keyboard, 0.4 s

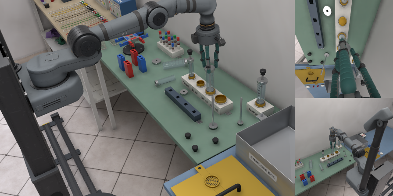R 172 876 1337, 2 100 0, 26 -1 97, 46. Base. Camera 1069, -8 60 79, 99 13 0

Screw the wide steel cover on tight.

> x10
